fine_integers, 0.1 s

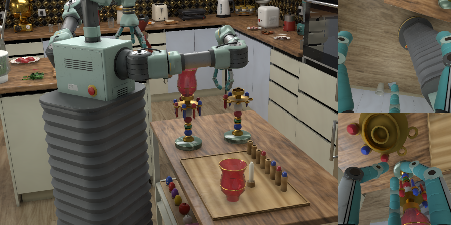R 521 -330 272, 0 0 -100, -100 3 0, 25, tips 0 -20 147, 18 10 147, -18 10 147. L 432 136 448, 0 0 -100, 0 -100 0, 142, tips 0 82 147, 71 -41 147, -71 -41 147. Base. Camera -1266 -1237 883, 77 53 -34, 55 -83 -4
52100,-33018,27242,-21816,22593,-27,2484,0,-2045,14663,1758,1016,14681,-1786,1006,14656,43231,13648,44834,-31411,-16,41,14210,0,8201,14657,7110,-4105,14652,-7109,-4104,14653,0,0,0

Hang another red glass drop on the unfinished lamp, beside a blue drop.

46685,-36462,26704,-22688,21720,-11,2502,0,-2059,14663,1759,996,14639,-1775,969,14671,43182,13603,44858,-31413,-22,21,14210,0,8202,14656,7110,-4105,14652,-7109,-4104,14653,-20,0,0
